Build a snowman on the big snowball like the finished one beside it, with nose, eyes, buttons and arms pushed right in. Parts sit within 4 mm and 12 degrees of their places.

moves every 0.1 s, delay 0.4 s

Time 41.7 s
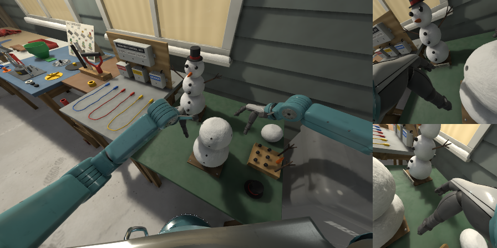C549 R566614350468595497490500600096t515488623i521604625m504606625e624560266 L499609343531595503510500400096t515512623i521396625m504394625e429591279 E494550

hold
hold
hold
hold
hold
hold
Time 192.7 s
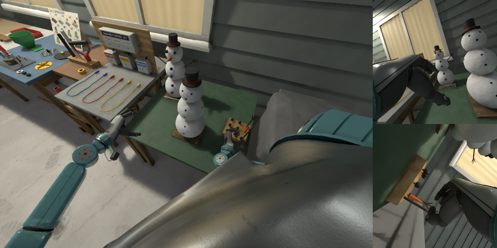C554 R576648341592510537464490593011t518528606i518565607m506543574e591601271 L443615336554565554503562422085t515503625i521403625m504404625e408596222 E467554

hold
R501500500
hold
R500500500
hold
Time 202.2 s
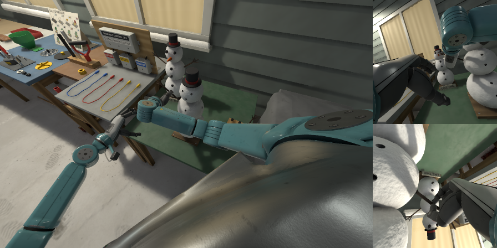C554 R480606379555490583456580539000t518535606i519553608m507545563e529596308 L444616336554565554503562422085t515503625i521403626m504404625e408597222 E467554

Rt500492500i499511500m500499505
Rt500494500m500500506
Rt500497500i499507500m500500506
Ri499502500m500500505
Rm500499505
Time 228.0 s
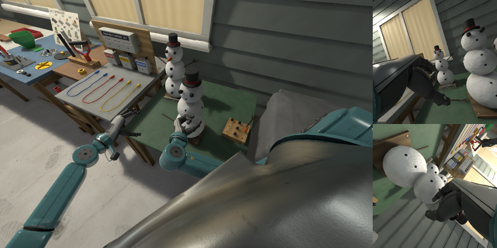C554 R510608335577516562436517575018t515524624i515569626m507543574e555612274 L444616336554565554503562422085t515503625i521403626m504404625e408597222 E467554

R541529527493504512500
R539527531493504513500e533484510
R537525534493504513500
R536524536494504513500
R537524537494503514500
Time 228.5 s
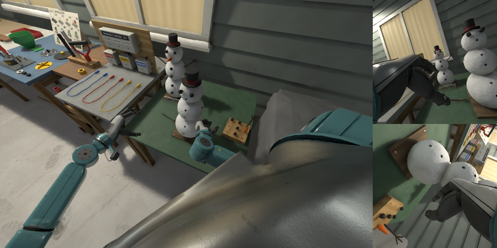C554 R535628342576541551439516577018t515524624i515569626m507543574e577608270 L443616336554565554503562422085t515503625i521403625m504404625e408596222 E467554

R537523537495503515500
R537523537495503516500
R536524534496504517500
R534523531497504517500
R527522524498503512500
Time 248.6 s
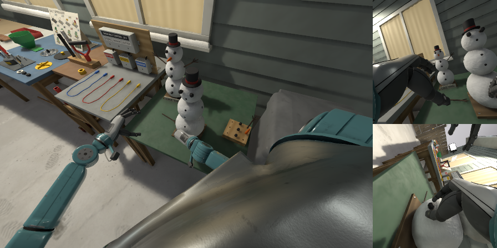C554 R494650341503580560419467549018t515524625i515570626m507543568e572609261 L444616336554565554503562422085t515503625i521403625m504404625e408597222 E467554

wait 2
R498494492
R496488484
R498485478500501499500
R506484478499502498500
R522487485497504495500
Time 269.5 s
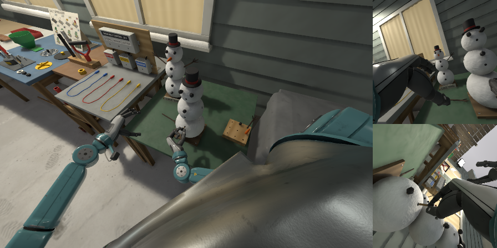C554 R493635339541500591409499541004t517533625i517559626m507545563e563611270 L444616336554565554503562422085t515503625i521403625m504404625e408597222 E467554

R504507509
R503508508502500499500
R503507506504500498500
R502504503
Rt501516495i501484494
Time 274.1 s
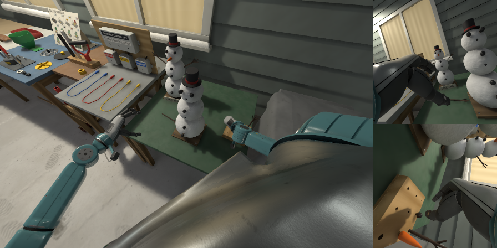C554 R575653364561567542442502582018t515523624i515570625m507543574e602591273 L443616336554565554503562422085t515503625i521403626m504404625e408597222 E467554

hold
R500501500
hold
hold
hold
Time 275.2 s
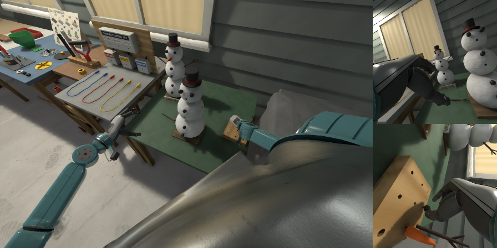C554 R584659368559571539445500583018t515523624i515570625m507543574e603590275 L444615336554565554503562422085t515503625i521403625m504404625e408596222 E467554

R502503502
hold
hold
Rt500504500i500495500
hold
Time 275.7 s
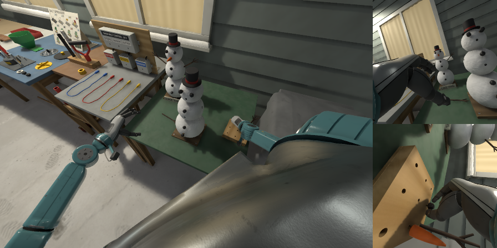C554 R587663370558571540445499583014t515526624i515567625m507543574e602591276 L444615336554565554503562422085t515503625i521403625m504404625e408596222 E467554

Rt500505500i500494500
Rt500504500i500494500
Rt500504500i501494500
Rt500504500i501494500
Rt500504499i501495498
Rt501511496i502488495m500500498
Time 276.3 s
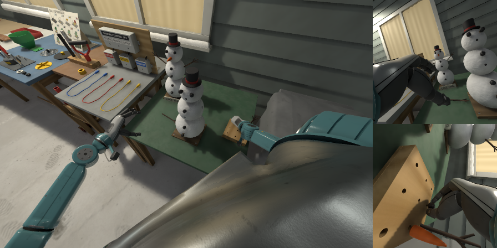C554 R587663370558571540445499583008t515530624i515563626m507543574e602592276 L444615336554565554503562422085t515503625i521403625m504404625e408596222 E467554

Rt502519493i503482492m500500497
Rt502520493m500500497
R500495500i503483493m500500497
R500484500m500500497
R499475500500500499500m500500497
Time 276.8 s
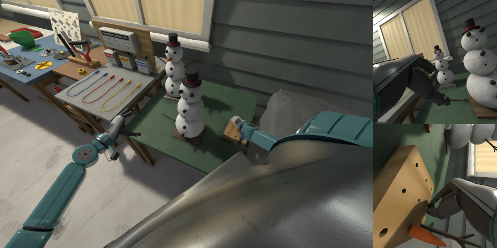C554 R587663370558571540445499583005t515531624i516559625m507543573e602592276 L444615336554565554503562422085t515503625i521403625m504404625e408596222 E467554

R496472498501499498500m500500497
R488472494503497495500
R478472490506495490500m500500497
R468475485508493487500e495507490
R460479481510493487500m500500497e488514487
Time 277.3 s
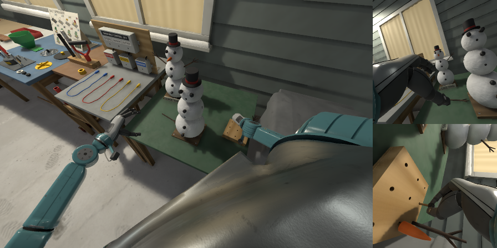C554 R587655370559570540445499583004t515532624i516558625m507544568e605588276 L444615336554565554503562422085t515503625i521403625m504404625e408596222 E467554

R455484479512493487500e481520484
R453487477513493487500e476523484
R452489476513494487500t503519493m500501499e474523484
R451490475513494488500e472521485
R450491474513494488500e471519487
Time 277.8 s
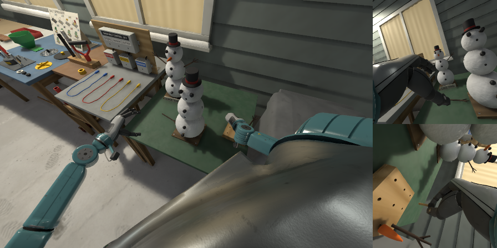C554 R571641363566552555436499577004t515532624i516558625m507544564e605589271 L444616336554565554503562422085t515503625i521403625m504404625e408596222 E467554

R450491474514493488500
R451491475514493489500
R452491475514494489500
R451490476514494489500
R451490477514493489500
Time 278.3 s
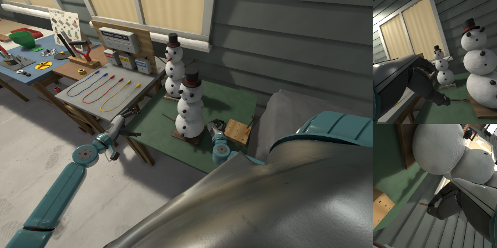C554 R545635351567521571427498569004t516533624i516559625m507545563e591601263 L444616336554565554503562422085t515503625i521403625m504404625e408597222 E467554

R452490480514493489500
R454489483515493490500
R456488487515493490500
R459489490515493490500
R463490495514493490500
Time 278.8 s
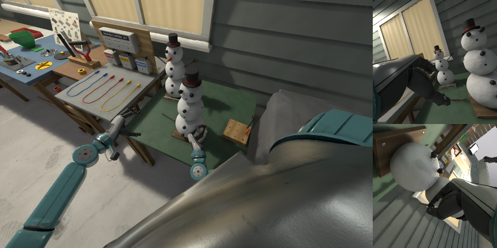C554 R519628338558489580419497558004t516533624i516559625m507545563e575608260 L444616336554565554503562422085t515503625i521403625m504404625e408597222 E467554

R468491500514494490500
R478494508512495491500
R491498516508496494500
R499501516504498496500
R502501510502499498500
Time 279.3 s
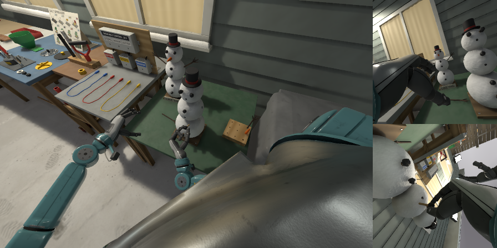C554 R496621332543458579412498547004t516533624i516559625m507545563e561612264 L443616336554565554503562422085t515503625i521403625m504404625e408597222 E467554

hold
hold
hold
hold
hold
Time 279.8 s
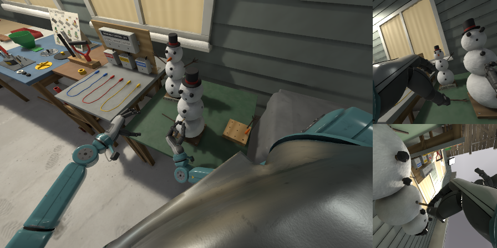C554 R492620338536445576410500543004t516533624i516559625m507545563e558612272 L443616336554565554503562422085t515503625i521403626m504404625e408597222 E467554

hold
R501501502501498500500t504519494
R502502504501495501500
R503502505501496500500
R503501505
R503501506
R503502507
R504502509
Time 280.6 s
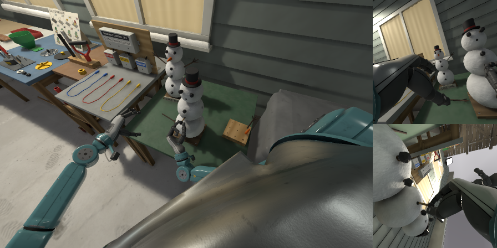C554 R493621339533445577408499539004t517532624i516559625m507545563e559612273 L444616336554565554503562422085t515503625i521403625m504404625e408597222 E467554

R505502510
R504503510502500499500
R504504509504500499500
R502503505503500499500
R501501502t502515495i502487495
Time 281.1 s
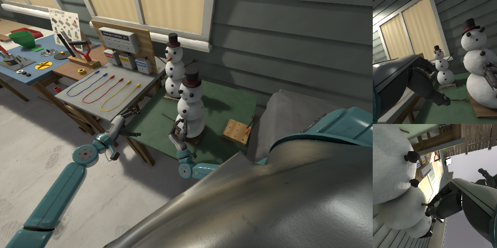C554 R494621343532444577408500539004t517532624i516559625m507545563e560611275 L444616336554565554503562422085t515503625i521403625m504404625e408597222 E467554

Rt501505499i501496499
Rt500499500i500501500
Ri500501500
Rt501498500i500501500
Rt501498500i500502500
Rt500494500i499506500m500500502
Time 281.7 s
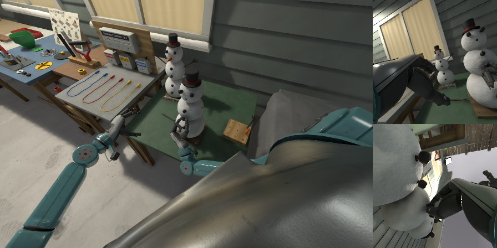C554 R496622346531441574408499539005t516532624i517560625m507545563e560611278 L443616336554565554503562422085t515503625i521403625m504404625e408597222 E467554

Rt499493500i499508500m500499506
Rt499495500
Rt499498500m499500506
Rm499500506
Rm500500502
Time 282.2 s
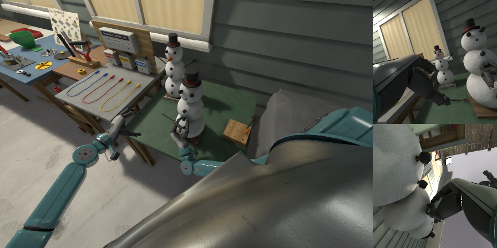C554 R496622346531441574408499539009t517529624i517562625m507545563e560611278 L443616336554565554503562422085t515503625i521403626m504404625e408597222 E467554

Rm500500502
Rm500500502
hold
hold
R495503489
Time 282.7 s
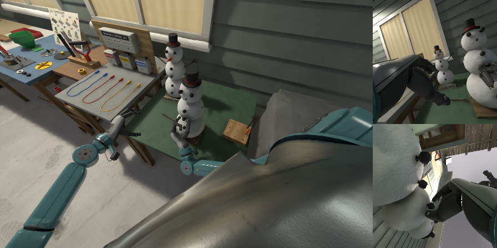C554 R496622346531441574408499539018t516524624i516570625m506544572e560611278 L444616336554565554503562422085t515503625i521403625m504404625e408597222 E467554

R491505479
R493507474497502503500
R499509475494504506500
R508510481490507508500
R517509490488508510500
R526509497487509511500
R531510501487509511500
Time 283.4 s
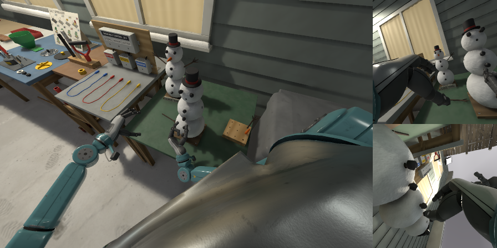C554 R493625337534444575408498540018t516524624i516570625m506543574e557612274 L444616336554565554503562422085t515503625i521403626m504404625e408597222 E467554

R535510504487509511500
R537509506487509511500e521497493
R540509508487509511500e523496496
R542510510487509511500
R543510510488509512500
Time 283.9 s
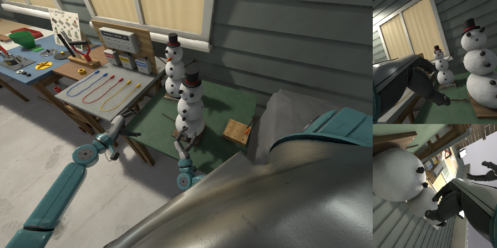C554 R506631334554470579417492555018t515524624i516570625m506543574e560612265 L443616336554565554503562422085t515503625i521403625m504404625e408597222 E467554

R544510511488509512500
R545510512487509512500
R545511512487508512500
R546511512488508512500
R547511512488508512500
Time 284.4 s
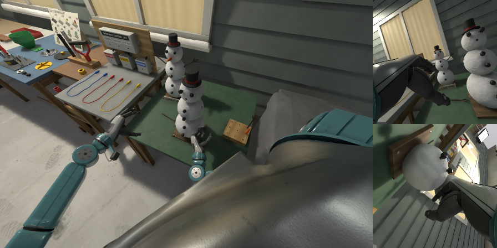C554 R529637339570501572429491570018t515524624i516570625m506543574e572609261 L444616336554565554503562422085t515503625i521403625m504404625e408596222 E467554

R547511512488508512500
R547512511488508513500e527484505
R546512510488508513500e527483506
R545513510489509513500e524482506
R543513510490509514500
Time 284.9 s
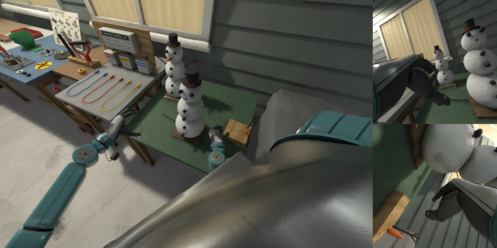C554 R554644344576533557442494581018t515524624i516570625m506543574e586603259 L444616336554565554503562422085t515503625i521403625m504404625e408597222 E467554

R541514509491508514500
R534516508493506510500
R526515508496504505500
R515511505
R506505502500500501500
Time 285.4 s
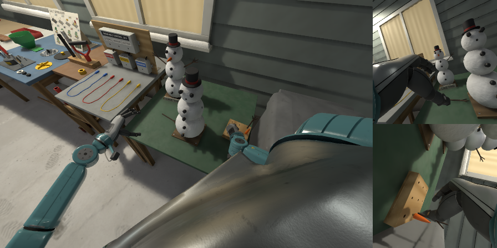C554 R578653349571560536456499590018t515524624i516570625m506543574e599594262 L443616336554565554503562422085t515503625i521403625m504404625e408597222 E467554

hold
hold
hold
hold
hold
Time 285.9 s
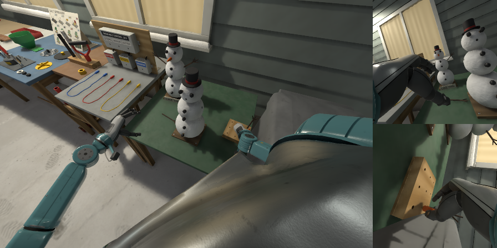C554 R587658352568567529460500592018t515524624i516570625m506543574e603591264 L444616336554565554503562422085t515503625i521403625m504404625e408597222 E467554

R504503501501500501500
R508506503t500501500
R509507503501500501500
R507506503
R506506502t500505499i500495499
R505505502t499501500i499498500
R503503502t500504499i500496499
Rt500498500i500501500
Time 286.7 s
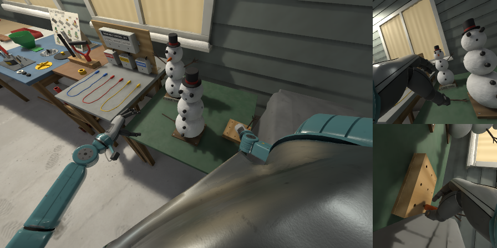C554 R590660353567568530460499592018t516524624i516570625m506543574e603591264 L443616336554565554503562422085t515503625i521403625m504404625e408597222 E467554

R500500500i500501500
Rt500501501i500499501
Rt500504500i500497500
Ri500496500
Rt500505500i500495500
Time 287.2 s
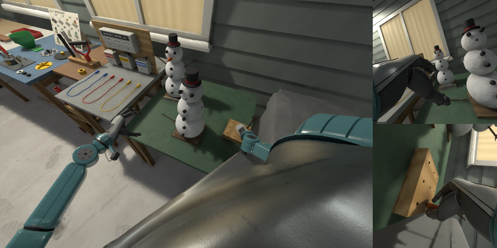C554 R592662353567568531460498592015t515526624i516567625m506543574e603591264 L443616336554565554503562422085t515503625i521403625m504404625e408597222 E467554

Ri500496500
Rt500503500i500495500
Rt499504500i500495500
Rt499504500i500495500
Rt500504499i500496499
Rt502511496i502489496m500500498
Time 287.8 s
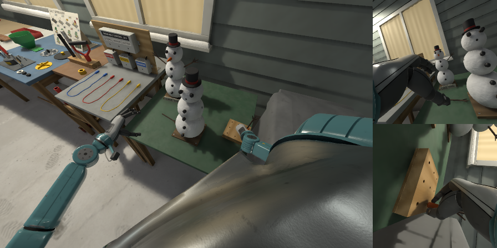C554 R592662353567568530460498592008t515531624i516563626m506543574e603591264 L443616336554565554503562422085t515503625i521403625m504404625e408597222 E467554

Rt502518493i503482492m500500497
Rt502519493m500500497
R500498500t502520493i503482493m500500497
R500490500m500500497
R499481500m500500497e511490501
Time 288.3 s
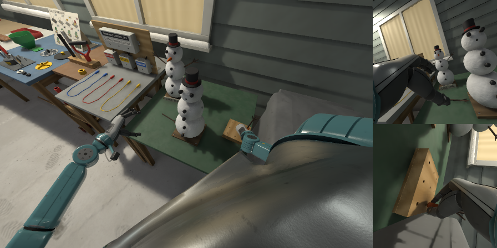C554 R592662353567568530460498592004t515533624i516559626m506544574e603591264 L443616336554565554503562422085t515503625i521403625m504404625e408597222 E467554

R498475500501500500500m500500497e512488501
R496472499502500498500e510489499
R487468498505499495500m500500497
R477467496507498493500
R468467494510498491500
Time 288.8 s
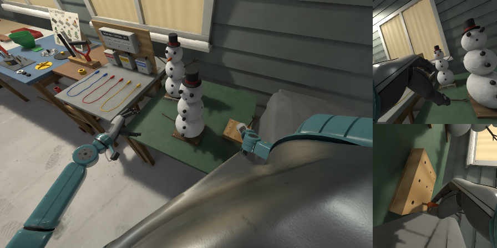C554 R592658353567568531460498592002t515534624i516558625m506544569e605589264 L444616336554565554503562422085t515503625i521403626m504404625e408597222 E467554

R461468493512499489500m500500497
R456470492514499489500
R455473492514498490500e474523498
R454475491514498491500e472521500
R453477490514499491500e469521501
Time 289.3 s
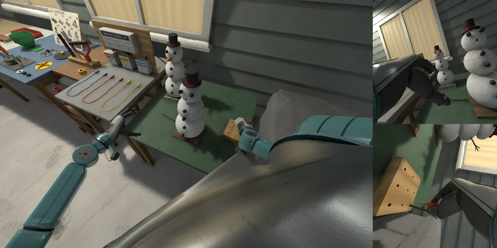C554 R583641352572558539457492590002t515534624i516558625m506544565e605589262 L444616336554565554503562422085t515503625i521403625m504404625e408597222 E467554

R453478489514499491500
R453478489514498491500
R453478489514498491500
R453478489514498491500
R454479489514498491500
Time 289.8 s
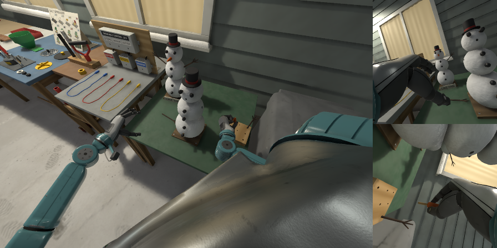C554 R559626348579533552453478586002t515534624i516558625m507544563e590601260 L443616336554565554503562422085t515503625i521403626m504404625e408597222 E467554

R454479490514498492500
R453480490515498492500e470509518
R453480490515498491500e471506526
R454480492515498491500
R455481493516497491500
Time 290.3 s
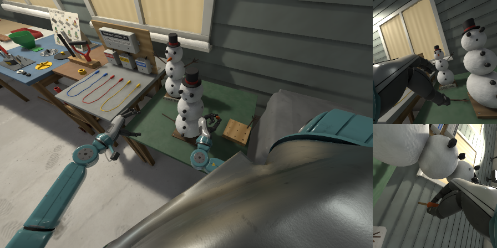C554 R534613342580505559446465577002t515534624i516558625m507544563e572609262 L444616336554565554503562422085t515503625i521403626m504404625e408597222 E467554

R458482494516497491500
R461483496515497491500
R466485500515497491500
R472488504514497492500
R485493511511498494500
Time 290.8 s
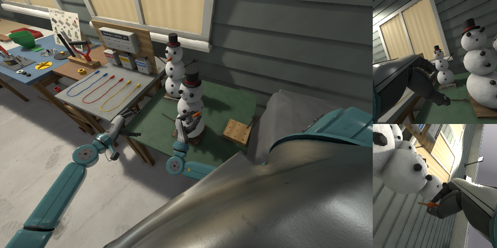C554 R509601337576476560437455563002t515534624i516558625m507544563e555612271 L443616336554565554503562422085t515503625i521403625m504404625e408597222 E467554

R496498516506499496500t503520493m500501500
R502501513
R502501507
hold
R501500501500500500500
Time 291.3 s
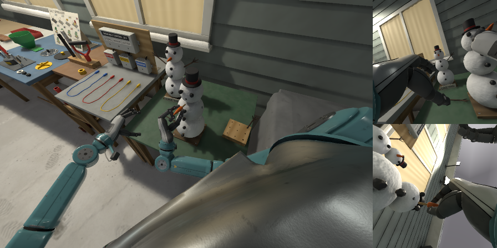C554 R492593338568451554427450547002t515534624i516558625m507544563e544611280 L444616336554565554503562422085t515503625i521403626m504404625e408597222 E467554

hold
hold
hold
R502499500500496500500
R503499501501494501500
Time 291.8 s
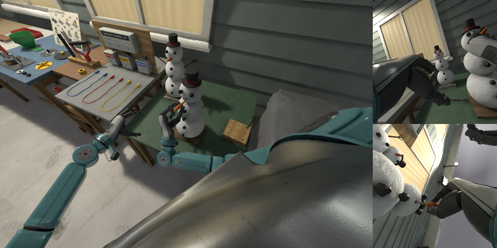C554 R493593341567448553426451546003t515534624i516558625m507545563e544610283 L443616336554565554503562422085t515503625i521403625m504404625e408597222 E467554

R504499503501495501500
R503500505
R503501507
R504501508
R505502510
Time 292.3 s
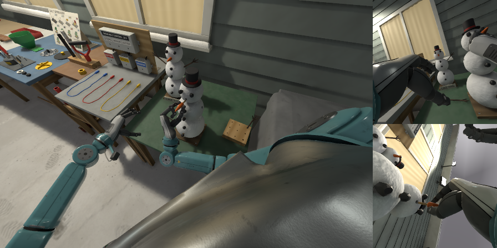C554 R494593342565448555424450542003t515534624i516558625m507545563e547611283 L443616336554565554503562422085t515503625i521403625m504404625e408597222 E467554

R505503511501500500500
R505503510503498499500
R506503508505497498500
R504502505
R501501502501499499500t503515495i503486495
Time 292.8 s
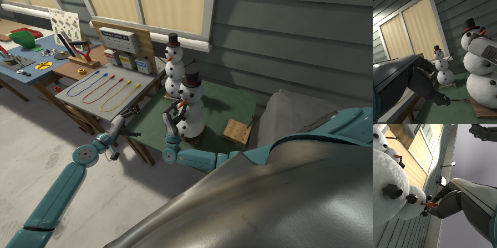C554 R496594346564448556424450541003t515534624i516558625m507545563e549610285 L444616336554565554503562422085t515503625i521403625m504404625e408597222 E467554

Rt501505499i501495499
Rt500499500i500501500
Rt500499500i499501500
Rt500498500i499502500
Rt500498500
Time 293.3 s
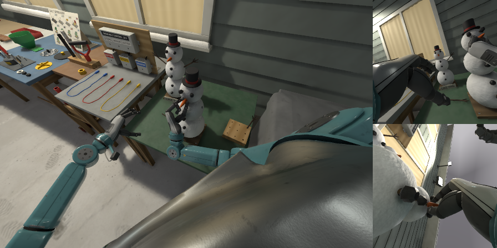C554 R497595349561444556421449536003t515534624i516559625m507545563e551609288 L444616336554565554503562422085t515503625i521403625m504404625e408597222 E467554

Rt500495500i500506500m500500502
Rt500492500i500508500m500501504
Rt500494500m500499506
Rm500497506
Rm500499506
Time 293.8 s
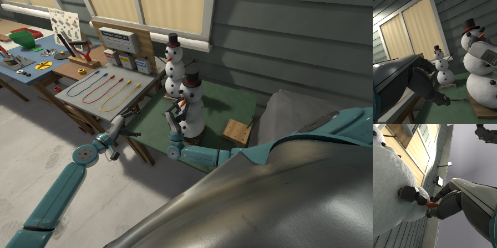C554 R497595349561444556421450536008t515531624i515561626m507545563e551609288 L443616336554565554503562422085t515503625i521403625m504404625e408597222 E467554

Rm500500505
Rm500500502
Rm500500502
hold
hold
